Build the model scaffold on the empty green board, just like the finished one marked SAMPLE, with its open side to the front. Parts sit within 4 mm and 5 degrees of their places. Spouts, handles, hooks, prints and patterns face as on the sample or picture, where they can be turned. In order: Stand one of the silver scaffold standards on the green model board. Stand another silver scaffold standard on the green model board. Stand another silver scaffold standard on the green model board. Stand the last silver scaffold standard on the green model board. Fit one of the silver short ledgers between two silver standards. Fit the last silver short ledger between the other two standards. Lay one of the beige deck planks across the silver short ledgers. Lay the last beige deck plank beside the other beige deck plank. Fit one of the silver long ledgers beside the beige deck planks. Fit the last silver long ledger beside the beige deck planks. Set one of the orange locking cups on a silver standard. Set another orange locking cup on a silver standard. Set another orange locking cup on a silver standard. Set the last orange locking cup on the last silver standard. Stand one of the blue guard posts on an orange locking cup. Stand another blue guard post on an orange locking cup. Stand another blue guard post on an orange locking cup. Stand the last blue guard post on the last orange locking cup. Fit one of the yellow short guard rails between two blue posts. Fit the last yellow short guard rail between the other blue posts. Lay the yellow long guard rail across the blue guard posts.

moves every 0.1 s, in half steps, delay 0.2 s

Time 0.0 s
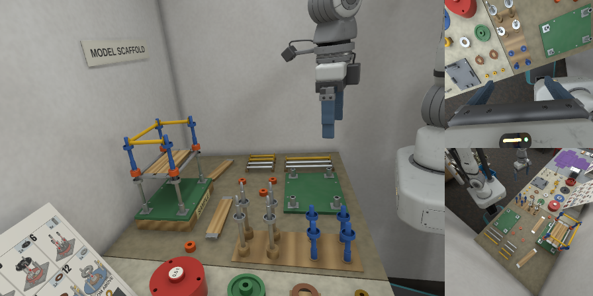C520 R553545381500600500550500586110e634454412

hold
B496500500
B486500500
B477500500
B475500500
B482500500
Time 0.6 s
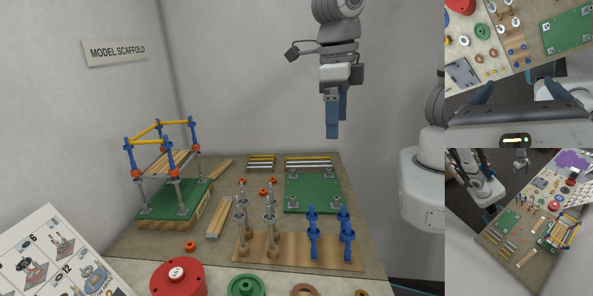C520 R555545379500600500550500586110e636454410

hold
hold
hold
hold
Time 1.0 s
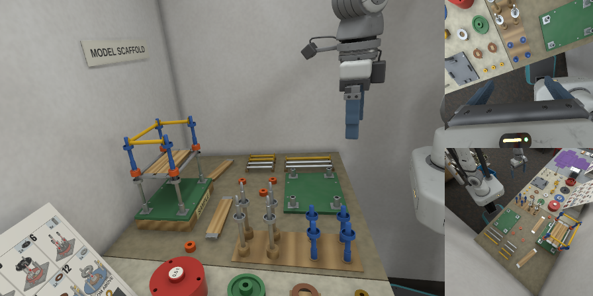C520 R561545376500600500550500586110e642454407

R500502500
R496510502500500500460
R485538509500496500460
R471564518500492500460
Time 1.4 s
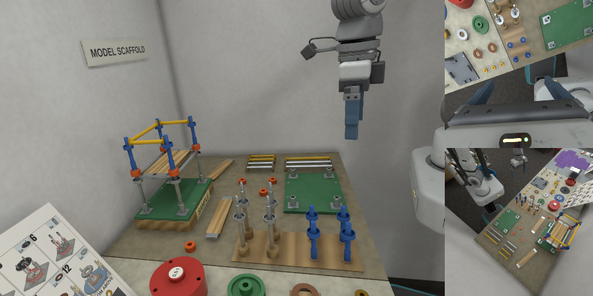C520 R561546376500600500550500586110e642454407

R446572532500488500460
R425562543500486500460
R411548552500484500460
R404540555500484500460
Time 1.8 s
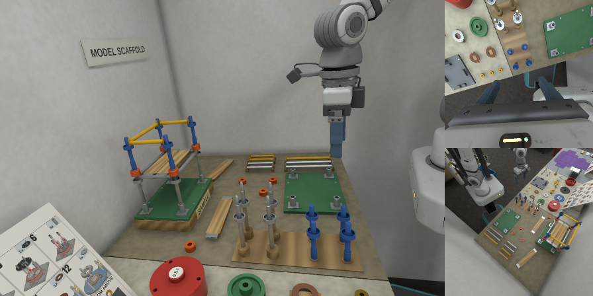C520 R553558381500600500545500590080e633455404

R404538555500484502466
R406542555500484502500
R417548548502486502500
R433554539502488502500
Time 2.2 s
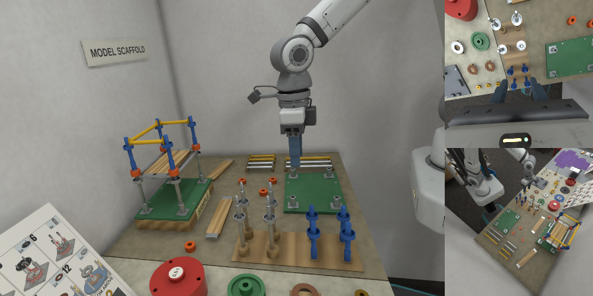C520 R533567392500600499534500594044e615461404

R456550525500490502500
R475540514500494500500
R490524507
hold
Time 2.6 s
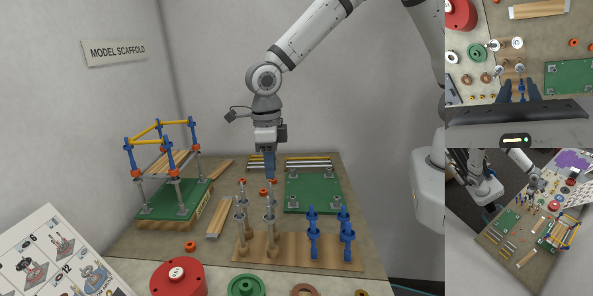C520 R521577400500600500526500597032e600468406

R502502500500500502500
hold
hold
hold
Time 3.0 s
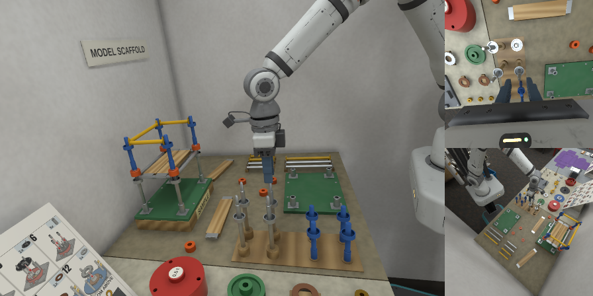C520 R520580400500600500526500597032e597470406

hold
R500510500
R500524502
R500544502
R500556502500498500500
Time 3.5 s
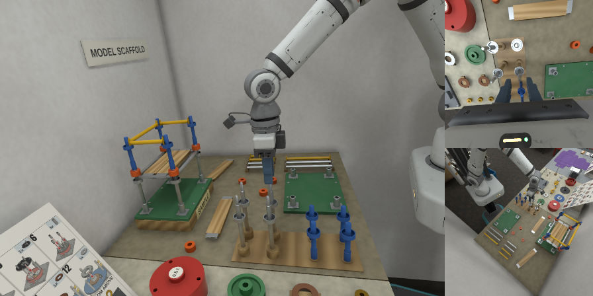C520 R520581400500600500526500597032e597470406

R502558500
R502550500
R500532500
R500518500
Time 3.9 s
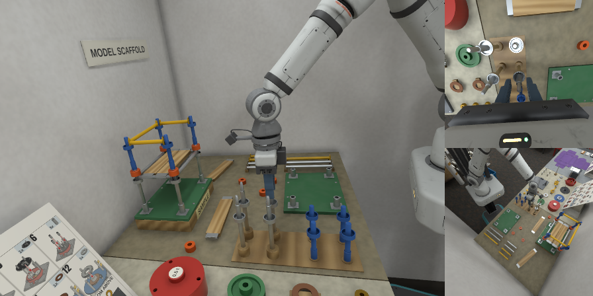C520 R520592400500600500525500597032e592474406

hold
hold
R500500500
R500500500500500500468
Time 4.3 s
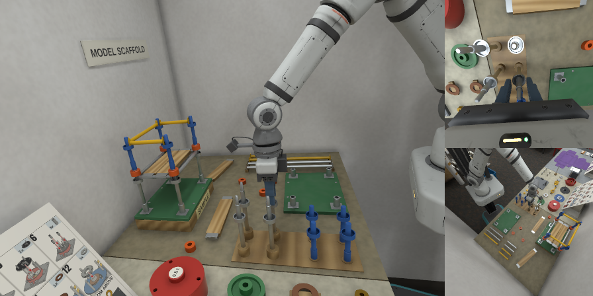C520 R520596400500600500525500597032e589476405

hold
hold
hold
hold
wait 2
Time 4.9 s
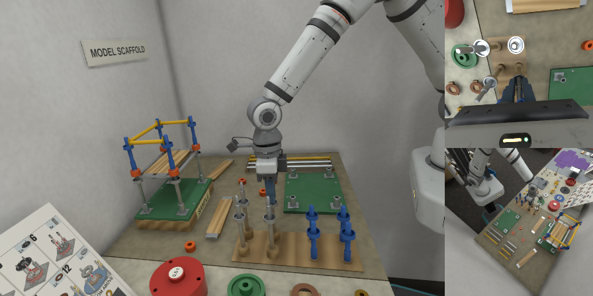C520 R520596400500600500525500597012e589476405

hold
R500492500
R500480500
R500462502
R502446502
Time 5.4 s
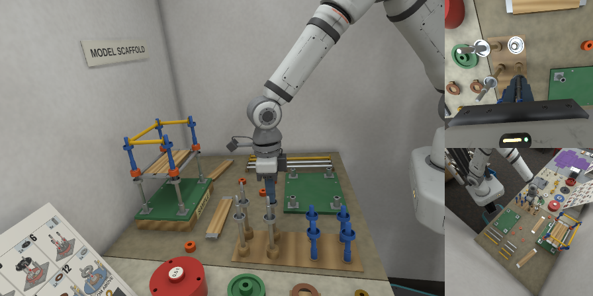C520 R520595400500600500525500597011e589475405

R513434513
R528428530
R548434551
R561450566
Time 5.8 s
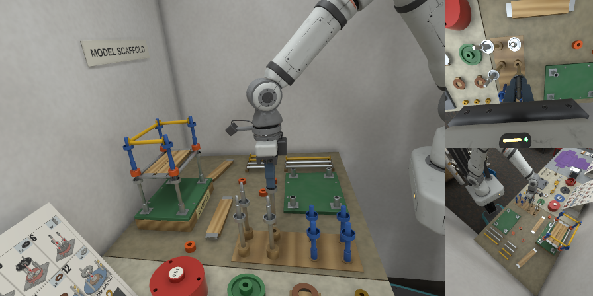C520 R522584402500600500525500597011e595471406

R568470577
R572484581
R574492581
R574494581
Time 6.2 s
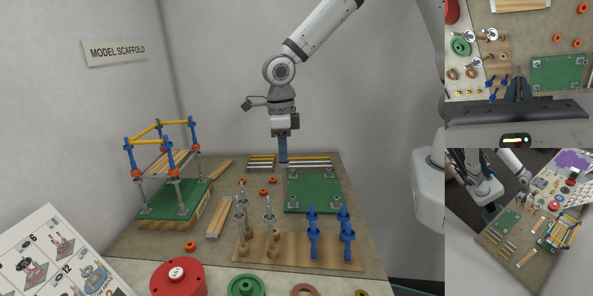C520 R535574416500600500525500597011e609463412

R574494583
R574492583
R574490581
R572490581
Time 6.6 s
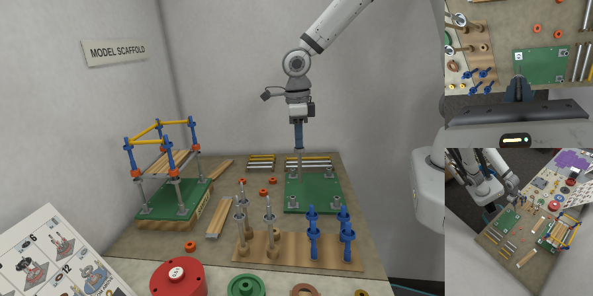C520 R550573433499600500525501597011e621459417

R572494583
R572500583
R572510581
R572520579
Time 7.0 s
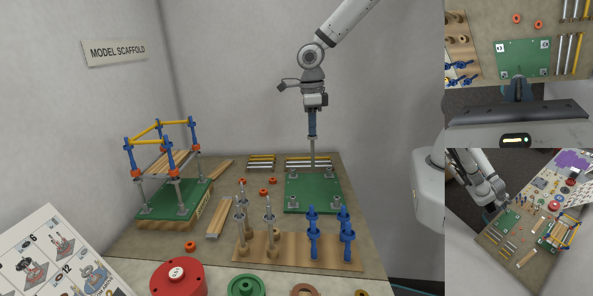C520 R565572451499600500525501597011e631456419

R567530575
R559534566
R544534551
R529530536
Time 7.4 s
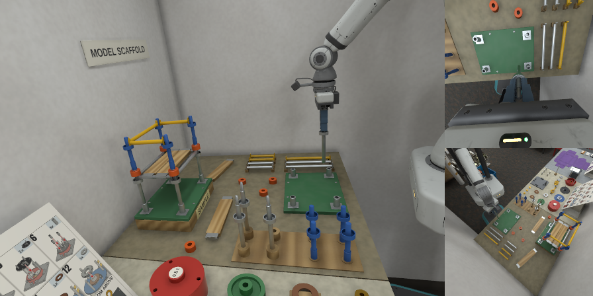C520 R580576466499600500525501597011e635456423

R517524519
R507512508
R502504502
R500502500500502500500
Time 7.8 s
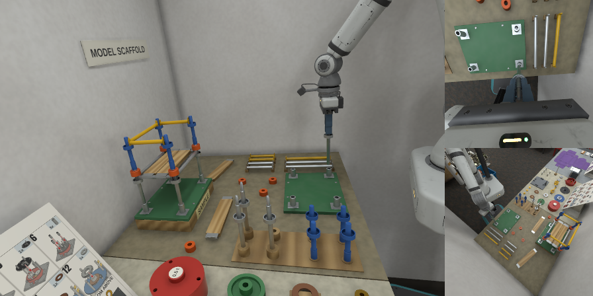C520 R586582473500600500525500597011e633457428

hold
hold
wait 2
R502506500
R502512500
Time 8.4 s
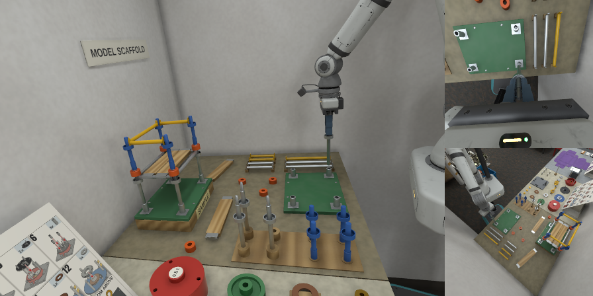C520 R586583473500600500526500597011e633457429

R502518500
R502520500
R500522500
R500526500
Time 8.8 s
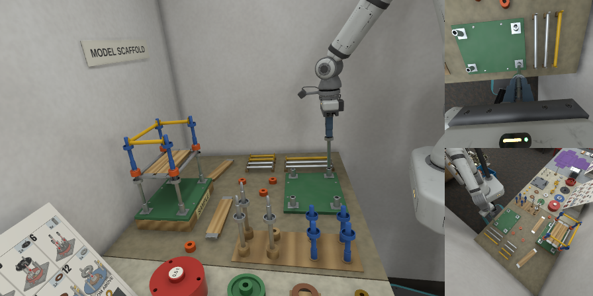C520 R586585473500600500526500597011e631458430

R500530500
R500528500
R500520500
R500510500
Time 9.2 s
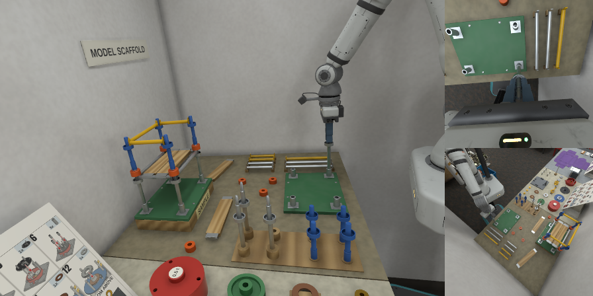C520 R586590473500600500526500597011e628459433

R500504500
hold
hold
hold
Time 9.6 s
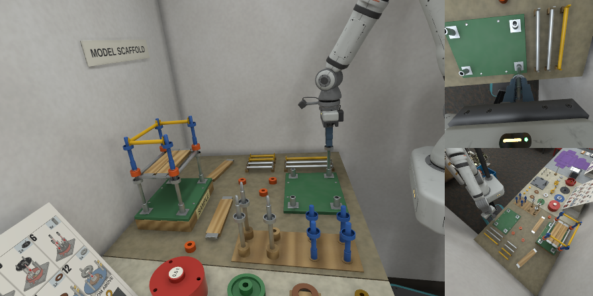C520 R586593473500600500526500597011e626460435

R502500500500500500511
hold
hold
hold
R500492500
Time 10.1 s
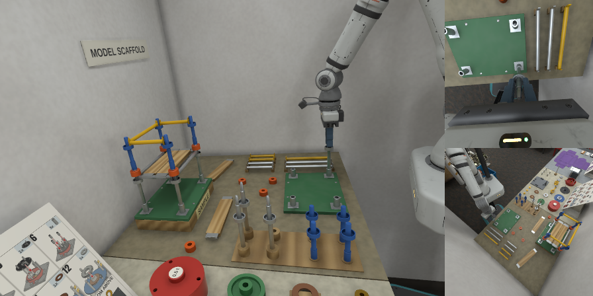C520 R586594473500600500526500597022e626460435

R500478500
R500454500
R498430500
R491420493
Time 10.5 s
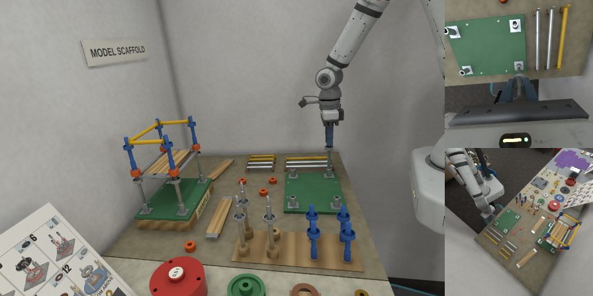C520 R586592473500600500526500597022e627459434

R479422481
R460432467500500500510
R438444450
R423460437
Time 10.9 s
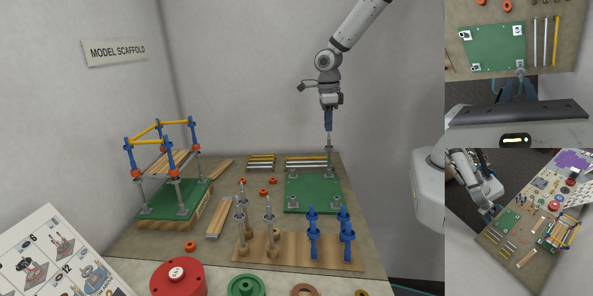C520 R584576471500600500526500597022e636456425

R415476432
R413490430
R411500428
R411504428
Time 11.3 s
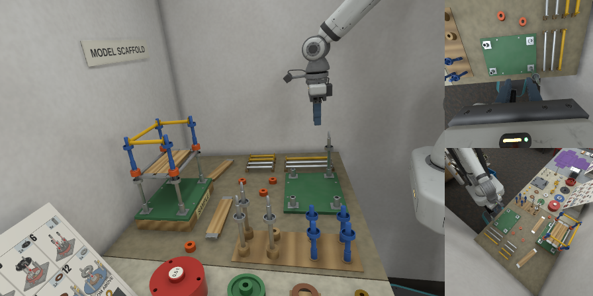C520 R570567459500600501526499597032e635455420

R411506428
R411506428
R411504428
R411502428
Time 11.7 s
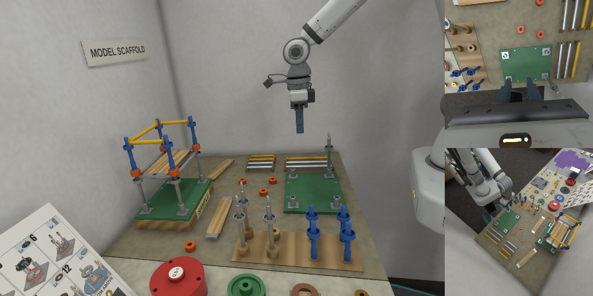C520 R551567444500600501526499597032e625458419

R413502428
R413502430
R413504430
R413510430
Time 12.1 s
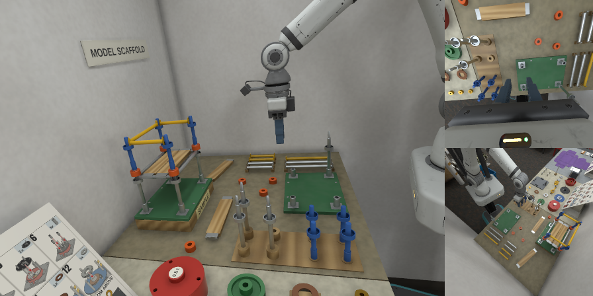C520 R533567429500600501526499597032e612462417

R413520430
R421532435
R432540443
R449542457
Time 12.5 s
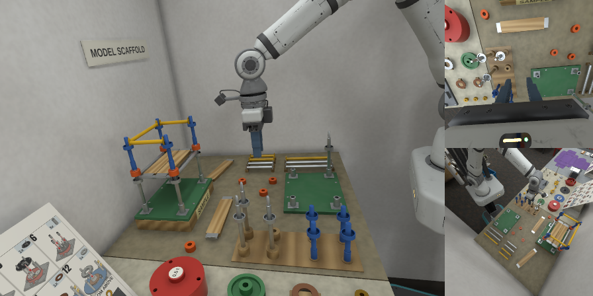C520 R514569415500600500526499597032e597470412

R466536472
R483526487
R494514494
hold
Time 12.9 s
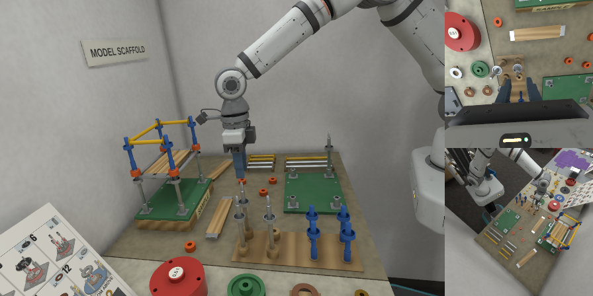C520 R503578405500600500526500597032e586478408

hold
hold
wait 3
R502512502
R502526504
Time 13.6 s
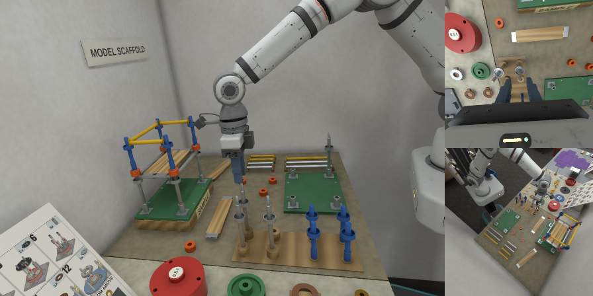C520 R502579405500600500526500597032e585479408

R500546504
R500558504500498500500
R502560502
R502550500
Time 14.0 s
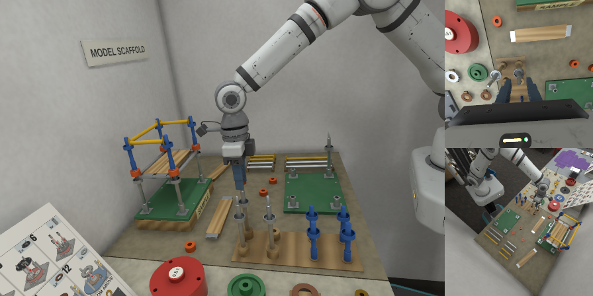C520 R502586405500600500526500597032e583481408

R500534500
R500520500
hold
hold
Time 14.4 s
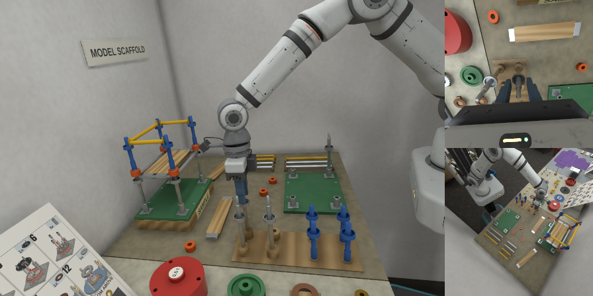C520 R502596405500600500525500597032e579485408

R500498500500500500468
hold
R500500500
hold
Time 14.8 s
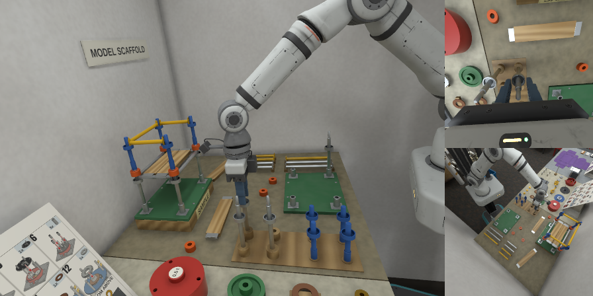C520 R502596405500600500525500597031e579485408

hold
hold
R500498500
R500484500
R500468500
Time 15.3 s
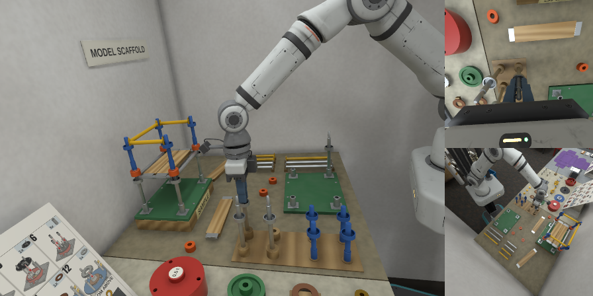C520 R502596405500600500525500597011e579485408

R502448502
R507438510
R522428531
R538428553
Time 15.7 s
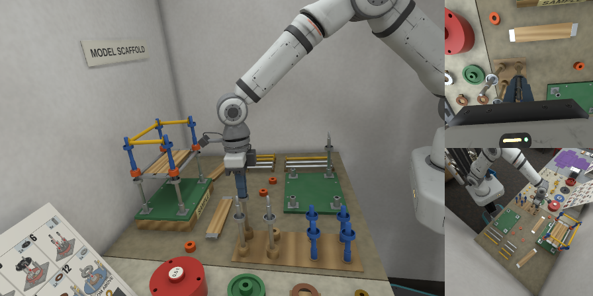C520 R502590405500600500525500597011e581483408

R551440575
R560460586
R563478594
R565486596
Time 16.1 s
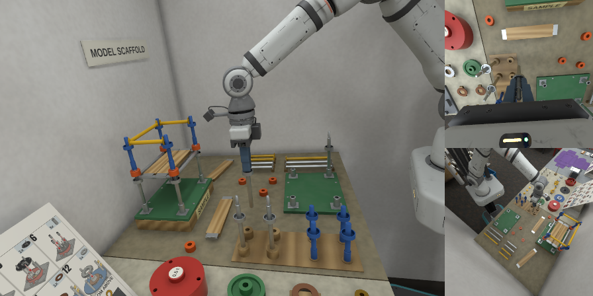C520 R509576415499600500525500597011e591474412

R565492596
R565494596
R567494596
R565490596
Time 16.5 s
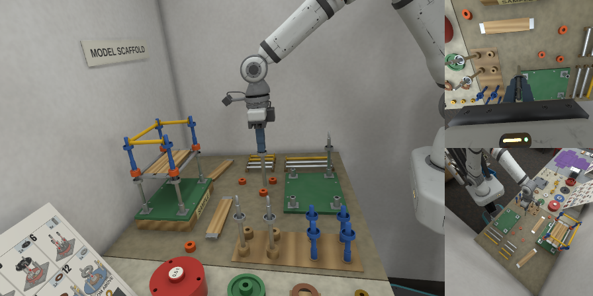C520 R523573435500600500525500597011e601468420

R565490596
R565494596
R565504594
R563516592
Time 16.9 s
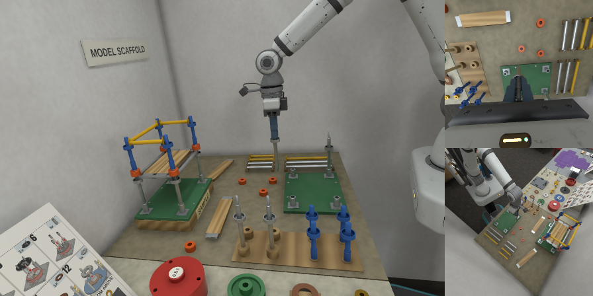C520 R536571455500600500525500597011e610464427

R556532582
R547542569
R533542546
R520536527
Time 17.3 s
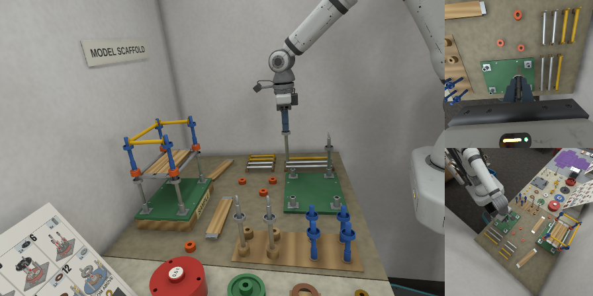C520 R549575474500600500525500597011e614464434

R507522512
R502510504
R500502500
hold
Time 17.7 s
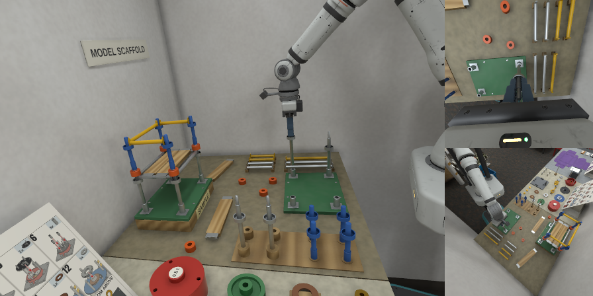C520 R554582481500600500525500597011e613466439

hold
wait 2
R502506500
R504512500
R502518500
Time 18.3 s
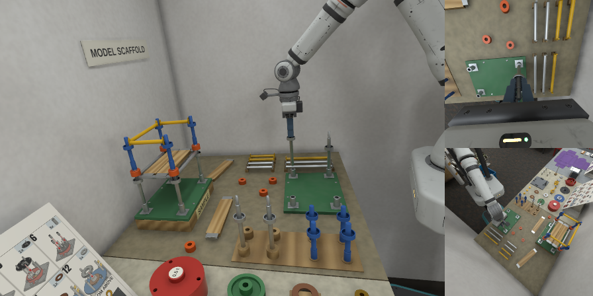C520 R554583481500600500525500597011e613466439

R502520500
R500524498
R500526500
R500528500
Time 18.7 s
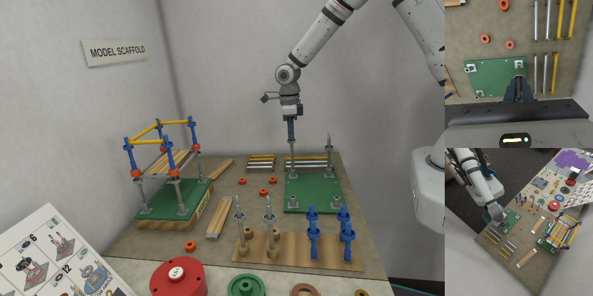C520 R555586481500600500525500597011e611467440

R500528500
R500520500
R500512500
hold
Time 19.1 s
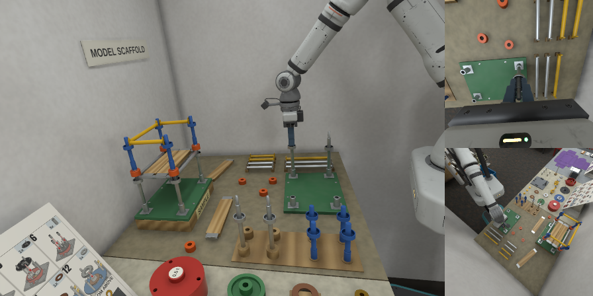C520 R555592481500600500525500597011e609469442

hold
hold
R500500498500500500511
hold
hold
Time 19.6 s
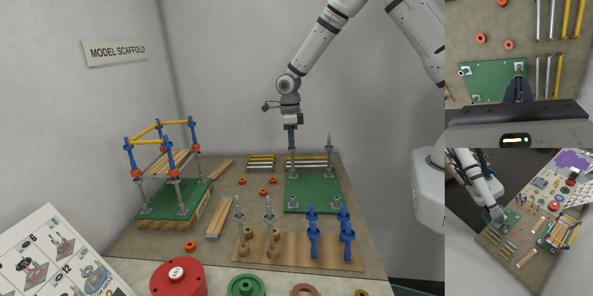C520 R555594481500600500525500597011e608470442

hold
hold
hold
R502490500
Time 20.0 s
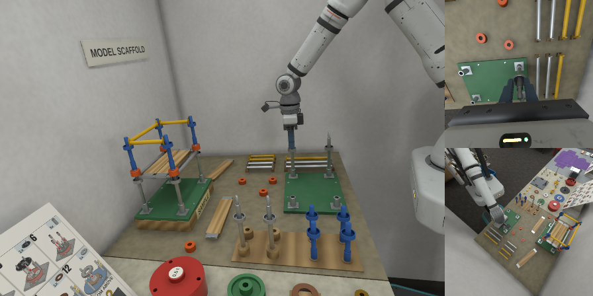C520 R555594481500600500525500597022e608470442

R502478502
R500456500
R498434500
R495420492
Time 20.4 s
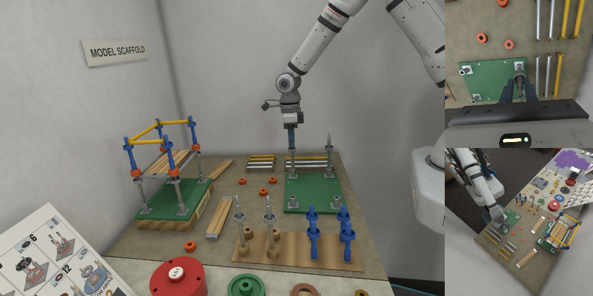C520 R555592481500600500525500597022e609469442

R492420478
R483428455500500500510
R471440430
R464456412
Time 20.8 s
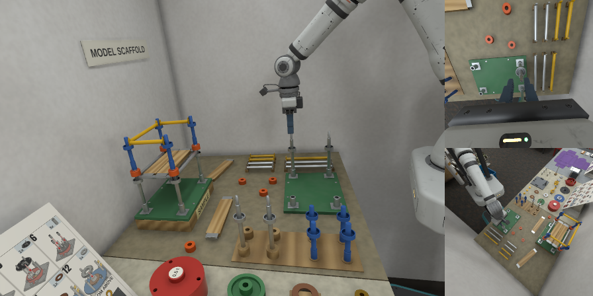C520 R554577479500600500525500597022e616464436

R461474402
R461488399
R461498397
R461502397
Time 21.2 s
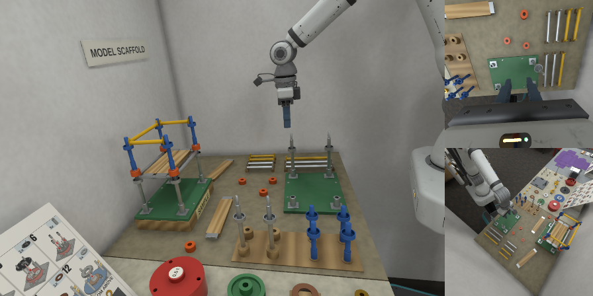C520 R547567462500600501525499597032e618461427

R459506399
R459504399
R459502397
R461500397
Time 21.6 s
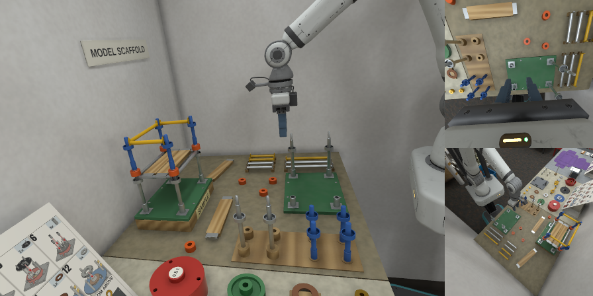C520 R539567441500600501525499597032e616461420

R459498399
R459500399
R459502397
R461510399
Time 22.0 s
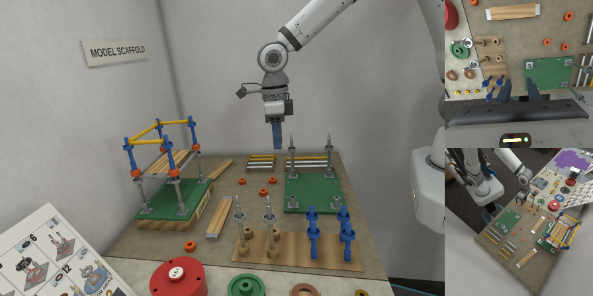C520 R530567419500600501525499597032e610463413

R461522400
R464532410
R468542422
R478542441
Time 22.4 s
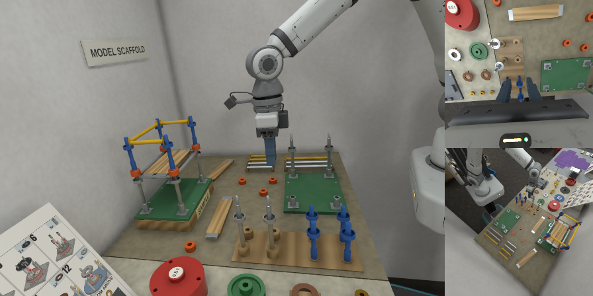C520 R522569398500600501525499597032e603467405

R487536463
R493526482
R498514494
hold
